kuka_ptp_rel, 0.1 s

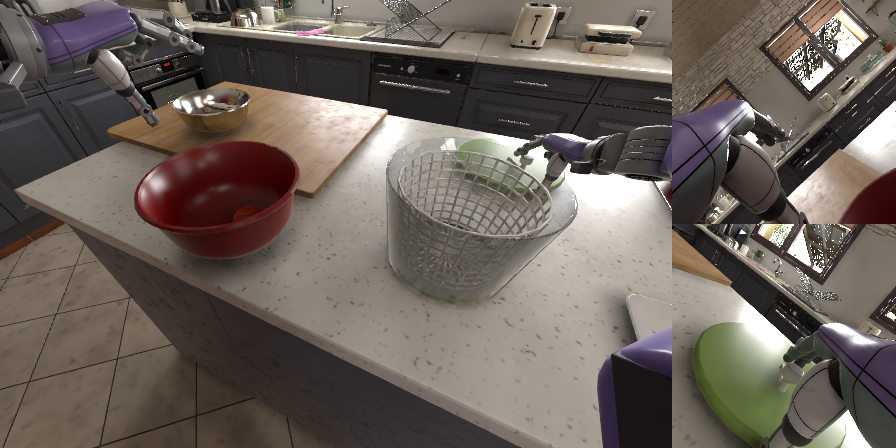R joints -10 107 0 74 -140 -4 -103, 549 -620 39, 37 -7 -93, 89 -26 38, 96, tips 15 -12 123, 23 106 124, 6 106 125, -10 40 66. L joints 114 43 -69 87 103 -31 -25, 657 51 266, 48 -47 -75, -37 66 -65, 96, tips 15 12 123, 24 -106 124, 6 -106 126, -10 -40 66. Torso joints 405. Camera 173 -27 391, 69 -24 -68, -33 -94 0

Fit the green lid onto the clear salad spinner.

R: SET_thumb({thumb_x 0.1, thumb_y 4.7, thumb_z 0.9})
R: SET_index({index_x 0.1, index_y -10.0, index_z 1.0})
R: SET_middle({middle_x 0.0, middle_y -5.8, middle_z 0.0})
